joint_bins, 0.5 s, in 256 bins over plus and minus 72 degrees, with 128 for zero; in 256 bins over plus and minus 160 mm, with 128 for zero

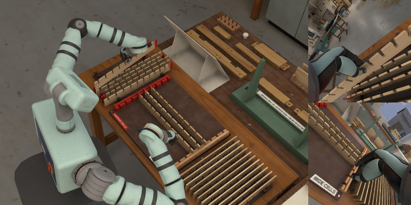R joints 57 47 -35 138 99 -136 118, 409 -121 152, 0 0 -100, 99 17 0, 20, tips 12 23 105, 18 56 106, 4 56 105. L joints 109 75 -115 95 -132 120 -73, 472 432 130, 0 1 -100, 39 -92 -1, 2, tips 12 -32 104, 17 -45 106, 4 -47 105. Torso joints 249. Base. Camera -51 -904 1585, 28 55 -78, 89 -46 0

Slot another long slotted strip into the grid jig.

128 128 128 128 128 128 128 63 128 128 128 128 128 128 128 128 128 128 99 135 106 144 152 149 0 128 128 128 128 128 128 128 128 128 128 128 128 128
